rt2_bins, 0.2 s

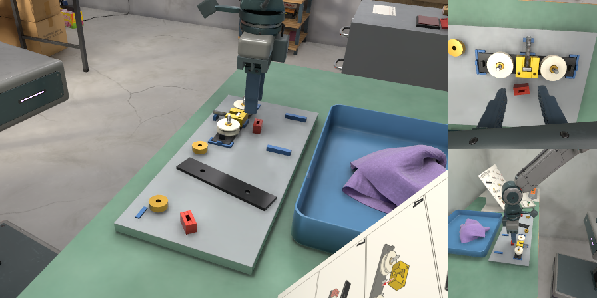R 565 274 73, -1 -1 -100, -30 95 0, 42. Camera 844 -314 394, -41 73 -55, 86 51 3

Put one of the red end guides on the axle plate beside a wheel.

0 134 128 119 128 127 132 157
